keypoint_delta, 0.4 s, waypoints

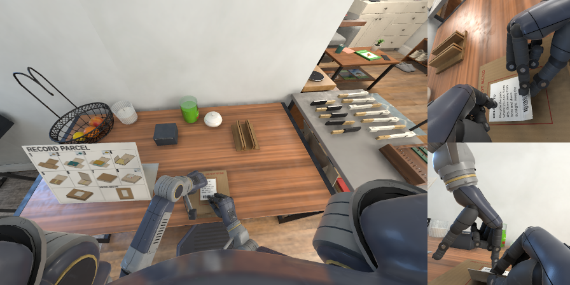R -17 660 156, -64 53 55, 5 -69 72, 0, tips 16 39 124, 17 50 125, 7 44 65, -10 42 58, -22 42 52. L -79 658 198, -22 97 6, -81 -14 -57, 68, tips 15 11 123, 15 -100 126, 6 -44 74, -10 -40 67, -21 -39 60. Base. Camera 711, 0 82 57, 100 0 0

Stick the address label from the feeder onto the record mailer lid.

R500500500t500508498i501498499m500500500r500500500l500500500 L505513500505502502498500497i500496499m500500500r500500500l500500500 B500500500
